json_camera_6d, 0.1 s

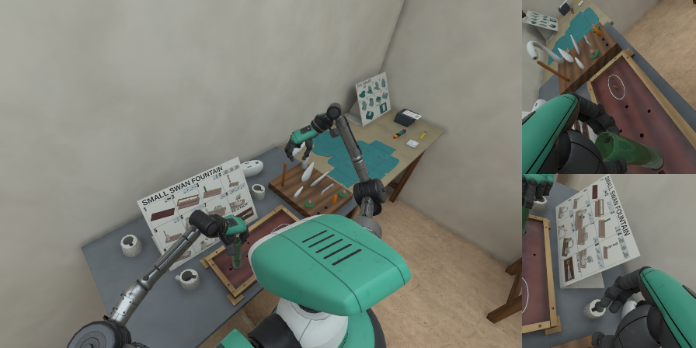R 147 -66 995, -3 74 67, -100 0 -6, 31, tips 15 23 125, 23 69 125, 6 70 125, -10 40 66, -22 39 60. L -85 237 864, -8 72 69, -74 42 -52, 26, tips 16 -23 125, 24 -64 125, 6 -64 126, -10 -42 58, -21 -40 53. Base. Camera 889, 4 -74 -67
{"right": {"position": [0.147, -0.066, 0.995], "rotation": [0.045, 0.672, -0.740, -0.998, 0.005, -0.056], "gripper": 0.031, "thumb": [0.015, 0.023, 0.125], "index": [0.023, 0.069, 0.125], "middle": [0.006, 0.070, 0.125], "ring": [-0.010, 0.040, 0.066], "little": [-0.022, 0.039, 0.060]}, "left": {"position": [-0.085, 0.237, 0.864], "rotation": [0.664, 0.558, -0.497, -0.743, 0.421, -0.520], "gripper": 0.026, "thumb": [0.016, -0.023, 0.125], "index": [0.024, -0.064, 0.125], "middle": [0.006, -0.064, 0.126], "ring": [-0.010, -0.042, 0.058], "little": [-0.021, -0.040, 0.053]}, "base": [0.000, 0.000, 0.000]}

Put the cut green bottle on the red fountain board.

{"right": {"position": [0.147, -0.066, 0.995], "rotation": [0.045, 0.672, -0.740, -0.998, 0.005, -0.056], "gripper": 0.031, "thumb": [0.015, 0.023, 0.125], "index": [0.023, 0.069, 0.125], "middle": [0.006, 0.070, 0.125], "ring": [-0.010, 0.040, 0.066], "little": [-0.021, 0.039, 0.060]}, "left": {"position": [-0.085, 0.241, 0.868], "rotation": [0.664, 0.565, -0.490, -0.743, 0.421, -0.520], "gripper": 0.011, "thumb": [0.016, -0.031, 0.123], "index": [0.023, -0.059, 0.124], "middle": [0.006, -0.060, 0.124], "ring": [-0.010, -0.043, 0.057], "little": [-0.020, -0.040, 0.053]}, "base": [0.000, 0.000, 0.000]}
